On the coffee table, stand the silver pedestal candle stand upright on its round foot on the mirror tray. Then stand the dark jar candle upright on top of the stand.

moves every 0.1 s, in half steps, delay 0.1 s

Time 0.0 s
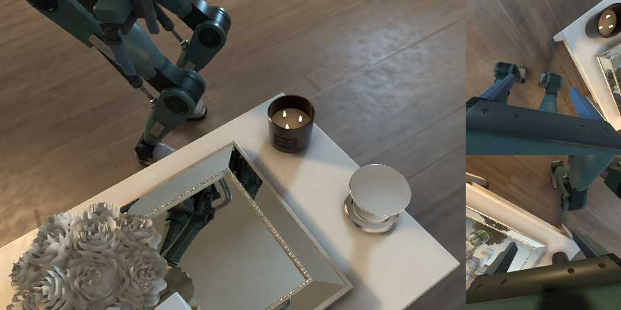C555 R447619393501600500528500596110e397535345 L486612445500600500472500404110e513563515

hold
R508500495499492497500
R519502488496480492500
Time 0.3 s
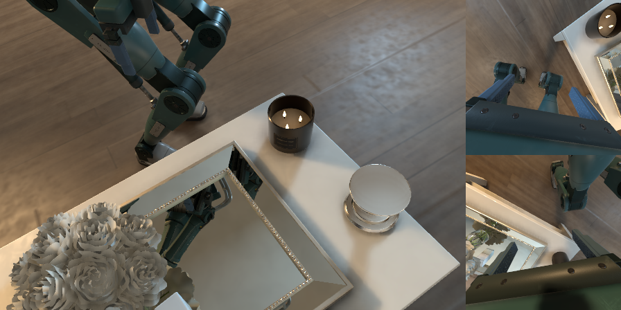C555 R447619393501600499528500596110e397535345 L486612445500600500472500404110e513563515

R536502477494466487500
R552502468490450481500
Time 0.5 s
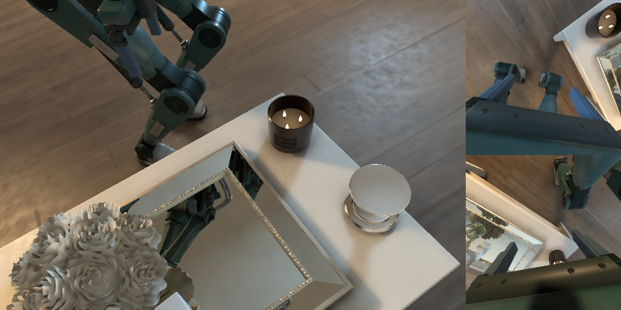C555 R450620391505600498518501598110e397535345 L486612445500600500472500404110e513563515

R560504462487442478500
R563504461485440477500
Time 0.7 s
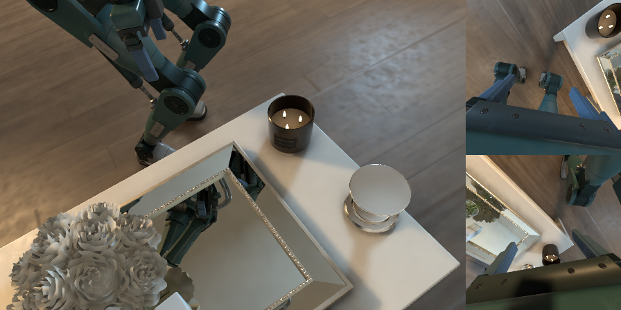C555 R456620387513599495498505600110e397534345 L486612445500600500472500404110e513563515

R563502461480438478500
R563502461476438479500
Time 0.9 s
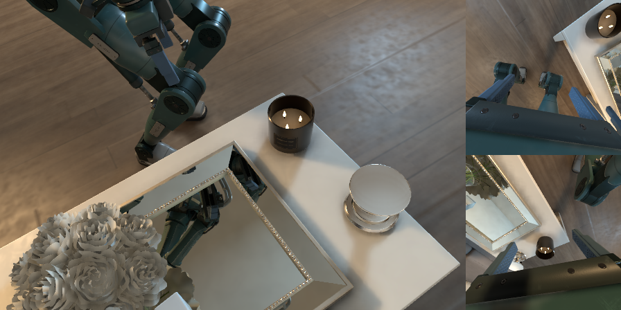C555 R463620383522597493476512596110e398534345 L486612445500600500472500404110e513563515

R563502461473440480500
R563502461471442481500
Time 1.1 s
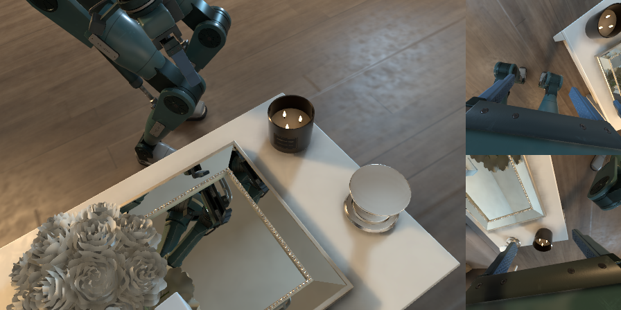C555 R468620380529595491460521589110e398535345 L486612445500600500472500404110e513563515

R565502462468444482500
R563502461466446483500
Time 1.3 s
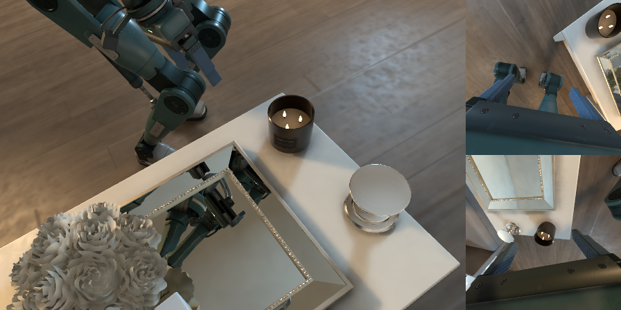C555 R477621375540591488440537571110e398536345 L486612445500600500472500404110e513563515

R561500460463446485500
R563500461461446484500
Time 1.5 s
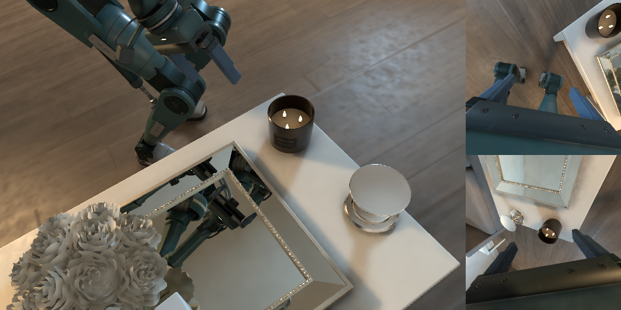C555 R484621370549586485430549551110e399539346 L486612445500600500472500404110e513563515

R562500463459448485500
R563500461456450486500
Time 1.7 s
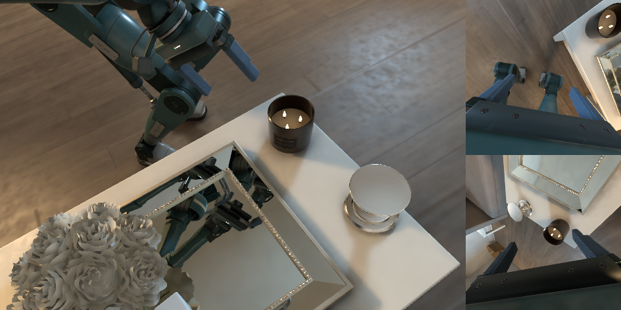C555 R491621366557581483425559528110e399541346 L486612445500600500472500404110e513563515

R563498461453454487500
R560498462452456487500
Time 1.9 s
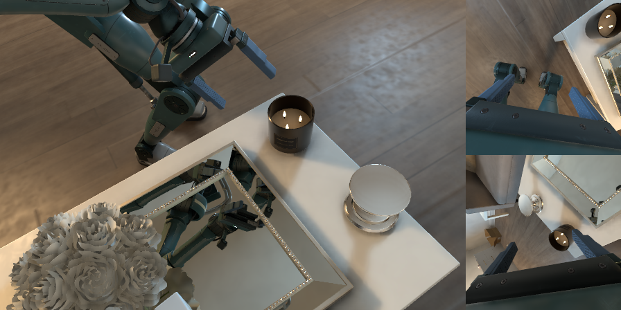C555 R497621362564574481425566503110e401544347 L486612445500600500472500404110e513563515

R560498462449458488500
R560498462446460489500
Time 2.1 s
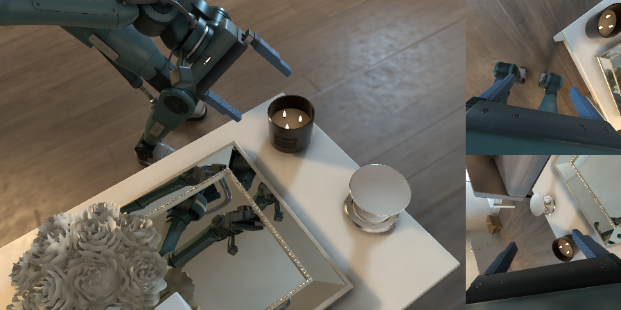C555 R504620357571567479429567478110e402548348 L486612445500600500472500404110e513563515

R560498462446462489500
R560498462445464489500
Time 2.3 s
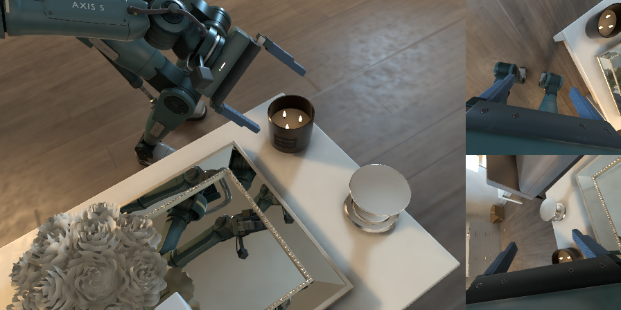C555 R511620353577560477437563454110e405551349 L486612445500600500472500404110e513563515

R560498462442468490500
R560498462439470491500
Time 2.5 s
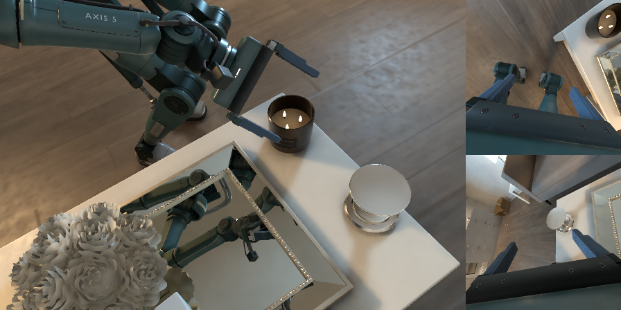C555 R517620349582551476447553434110e407555350 L486612445500600500472500404110e513563515

R558496463441474492500
R560494464440476489500
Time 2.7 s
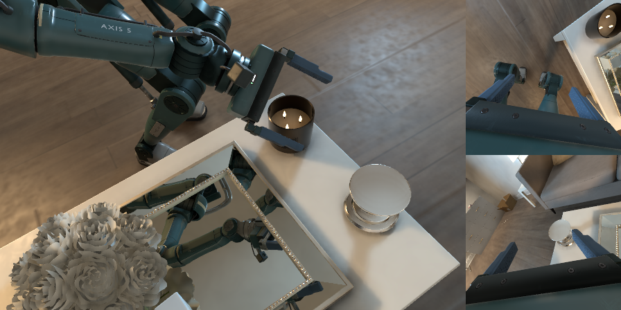C555 R524620345586543474457537418110e410560352 L486612445500600500472500404110e513563515

R549496469448482492500
R536498477460488494500
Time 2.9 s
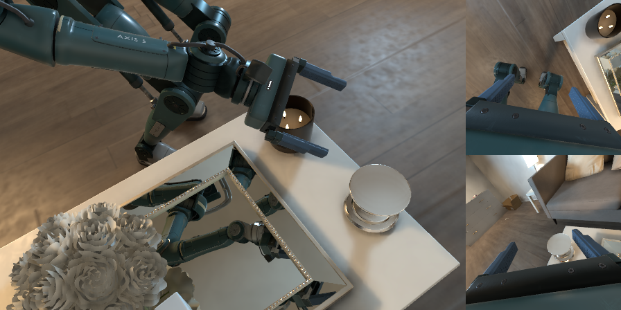C555 R530620341590534474466519408110e414566355 L486612445500600500472500404110e513563515

R526496482472492494500
R517500489482496498500
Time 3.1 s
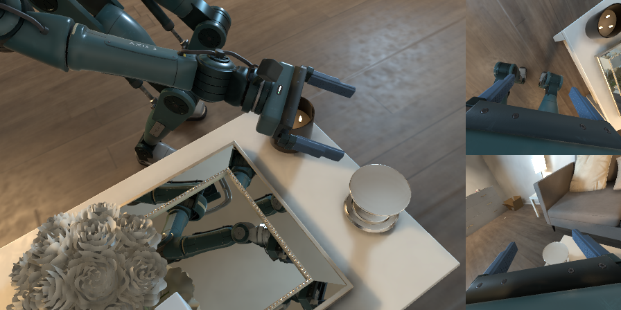C555 R534620339592529473470507405110e416571359 L486612445500600500472500404110e513563515

R509500493488498498500
hold
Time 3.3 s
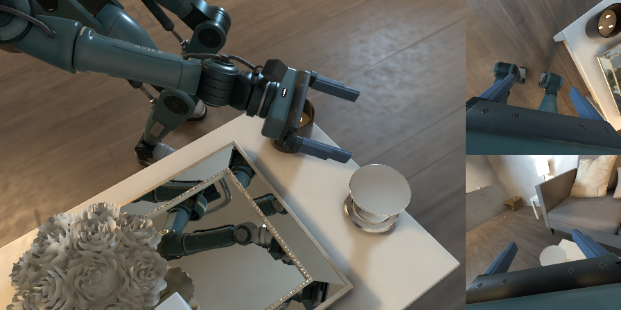C555 R536620338592526473471501404110e417573361 L486612445500600500472500404110e513563515

hold
hold
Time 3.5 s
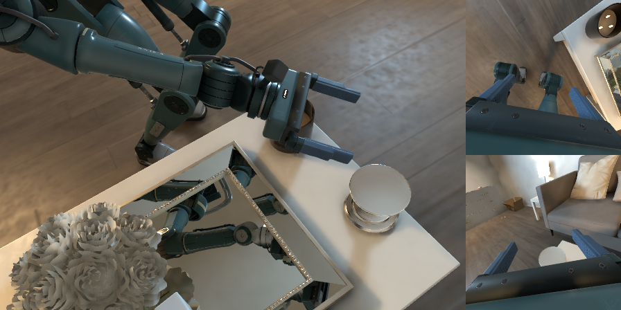C555 R536620337593526473472500404110e418574362 L486612445500600500472500404110e513563515

R500502500 L500504500
R500512500e500512500 L500512500e500512500
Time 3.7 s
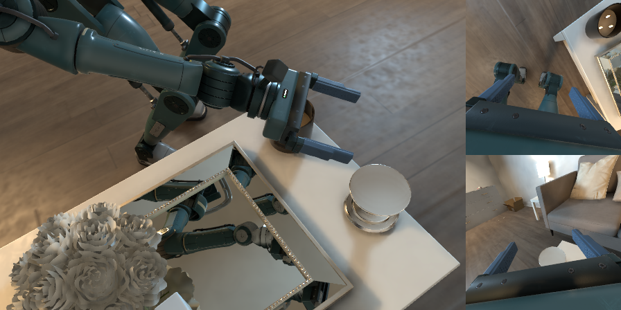C555 R536620337593526473472500404110e418574362 L486612445500600500472500404110e513563515

R500524500e500526500 L500524500e500524500
R500536500e500536500 L500534500e500536500
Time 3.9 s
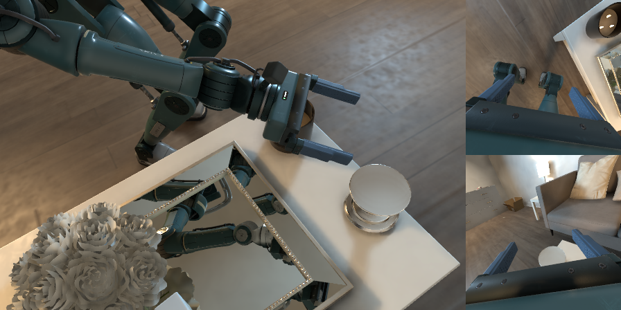C555 R536622337593526473472500404110e418575362 L486614445500600500472500404110e513564515

R500544500e501544503 L500542500e500540500
R500554500e501552509 L500552500e497546501
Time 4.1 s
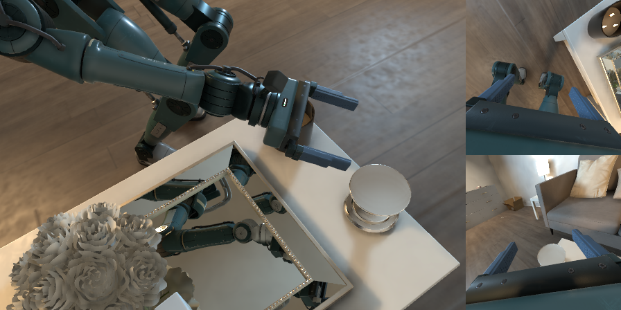C555 R536626337593526473472500404110e418579362 L486618445500600500472500404110e513568515

R500548500e501546504 L500548500e497544501
R500538500e500540500 L500540500e500540500
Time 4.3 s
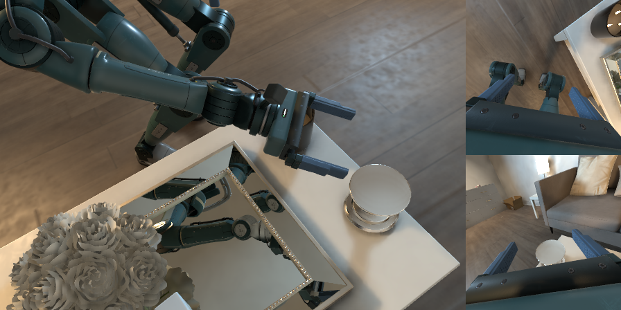C555 R536632337593526473472500404110e418585363 L486624445500600500472500404110e513573515

R501536498e500540500 L500538500e500540500
R500542500e500542500 L500540500e500540500
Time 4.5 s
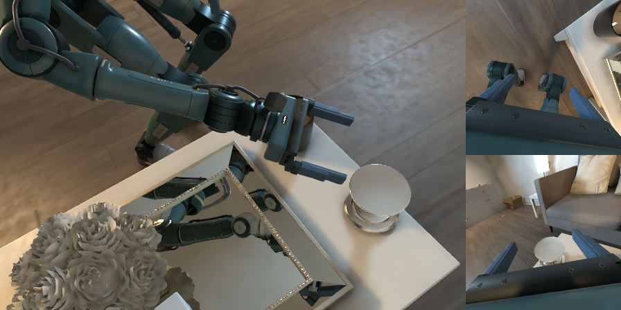C555 R536636337593526473472500404110e418589363 L486628445500600500472500404110e513578515

R500542500e500540500 L500542500e500540500
R500538500e501540498 L500540500e500540500
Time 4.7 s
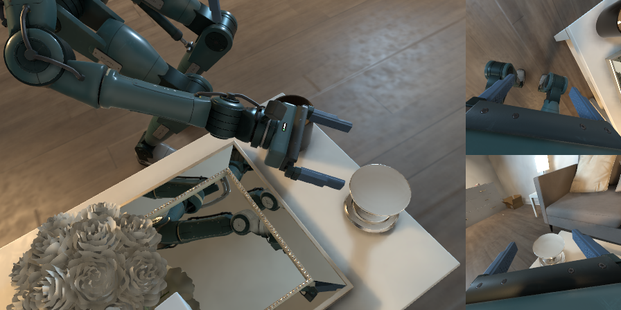C555 R536641338593526473472500404110e418594363 L486633445500600500472500404110e513582515

R500538500e500540500 L500540500e500540500
R500540500e500540500 L500540500e500540500
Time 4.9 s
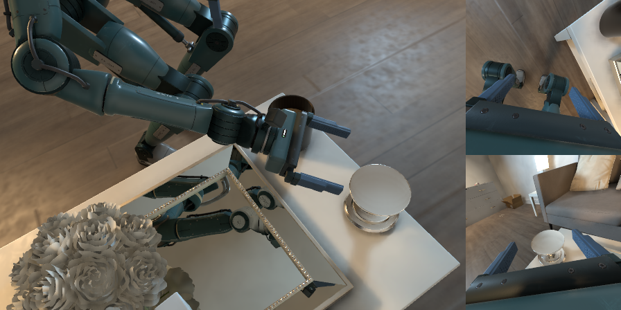C555 R536644337593526473472500404110e418598363 L486636445500600500472500404110e513587515

R500542500e500540500 L500540500e500540500
R501538498e501538498 L500538500e500540500
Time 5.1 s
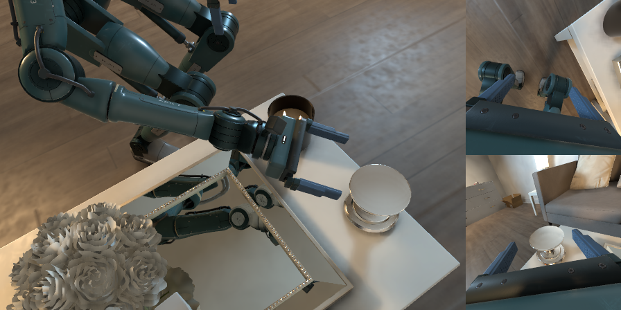C555 R536650338593526473472500404110e418603363 L486642445500600500472500404110e513591515

R501540498e500540500 L500540500e500540500
R500538500e500540500 L500538500e500538500
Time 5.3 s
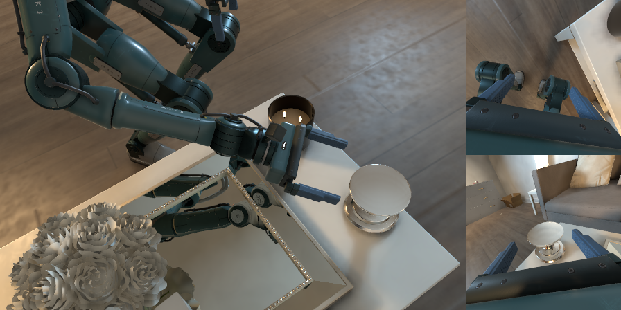C555 R536654337593526473472500404110e418607363 L486646445500600500472500404110e513595515

R499538502e498538499 L500538500e500538500
R500538500e499538497 L500538500e500540500
